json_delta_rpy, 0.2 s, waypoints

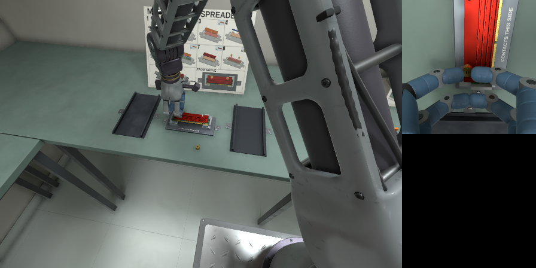R 718 374 41, 0 0 -100, -100 -5 0, 7, tips 18 -13 131, 18 10 131, -18 6 129, -18 -6 129. Camera 272 203 546, 58 10 -81, 17 -98 0

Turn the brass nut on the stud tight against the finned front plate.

{"arm": {"position": {"x": 8.4, "y": -1.5, "z": -1.0}, "rotation": {"roll": 0.5, "pitch": 0.2, "yaw": -28.5}, "grip": 0.00, "thumb": {"thumb_x": 0.0, "thumb_y": 6.0, "thumb_z": -3.1}, "index": {"index_x": 0.0, "index_y": -10.0, "index_z": -5.4}, "middle": {"middle_x": 0.0, "middle_y": -6.9, "middle_z": -3.9}, "ring": {"ring_x": 0.0, "ring_y": 6.9, "ring_z": -3.9}}}
